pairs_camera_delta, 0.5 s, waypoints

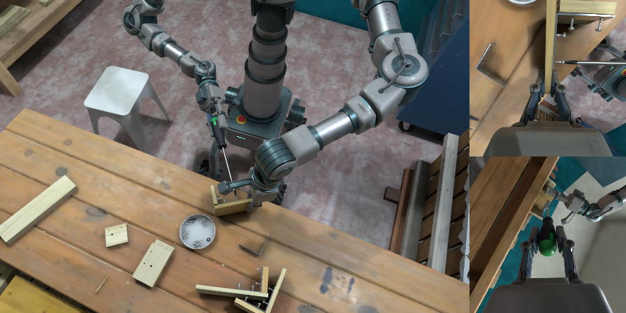R -46 -79 952, 22 84 -49, 58 -52 -63, 30. L 43 121 857, -18 53 83, -22 -84 50, 8. Base. Camera 1574, 2 -51 -86

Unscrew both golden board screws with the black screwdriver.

R: position x=+1 y=+0 z=-2 rotation rx=+3.4 ry=+13.2 rz=-8.7 grip=-30 | L: position x=-1 y=-1 z=+0 rotation rx=-0.1 ry=+0.0 rz=+0.3 grip=-8 | base forward=+0 left=+0 turn_left=+0.0
